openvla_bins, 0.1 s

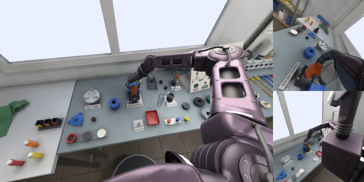R -17 -19 622, 1 61 79, -100 3 -1, 33, tips 13 16 105, 20 62 105, 5 61 106, -9 35 47, -18 35 43. Base. Head -18 52. Camera 617, 0 -61 -79

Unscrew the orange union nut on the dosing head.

128 128 128 128 105 98 58 128 128 128 128 128 128 128 128 128 128 128 128 128 128 128 128 128 128 128 128
